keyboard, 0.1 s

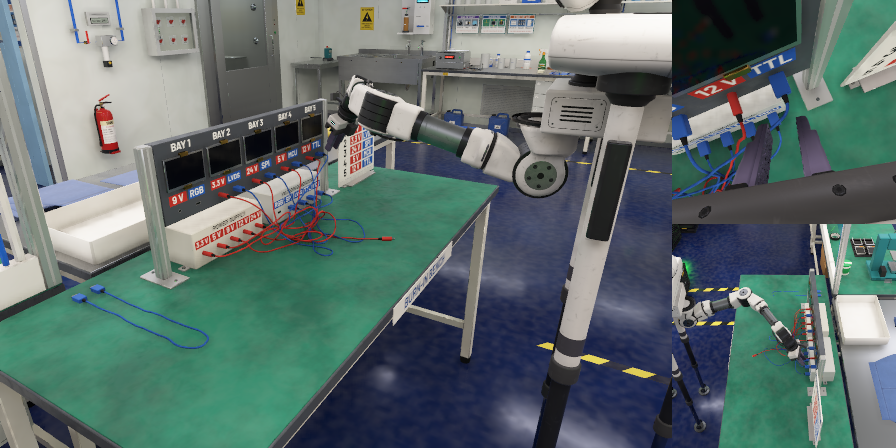R -15 389 1550, -38 86 34, 66 -1 75, 26. Base. Camera 587, 0 39 92, 100 1 0

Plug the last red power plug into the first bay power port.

> d4 f3 s9 e4
